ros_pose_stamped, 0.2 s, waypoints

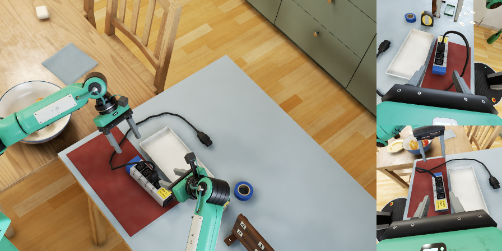R 649 -81 146, 5 74 -68, 100 -7 -1, 50. L 660 109 119, -5 -71 -70, -100 7 0, 70. Camera -17 -537 1656, 47 30 -83, 66 -75 10
right_pose: {position: {x: 0.6486, y: -0.0809, z: 0.1459}, orientation: {x: -0.671, y: -0.622, z: -0.294, w: 0.276}}
right_gripper: {position: 0.0502}
left_pose: {position: {x: 0.6605, y: 0.1085, z: 0.1189}, orientation: {x: 0.630, y: -0.673, z: 0.265, w: 0.284}}
left_gripper: {position: 0.0697}

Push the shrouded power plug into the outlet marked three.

right_pose: {position: {x: 0.6468, y: -0.0816, z: 0.1459}, orientation: {x: -0.671, y: -0.622, z: -0.293, w: 0.276}}
left_pose: {position: {x: 0.6596, y: 0.1081, z: 0.1179}, orientation: {x: 0.630, y: -0.673, z: 0.265, w: 0.284}}
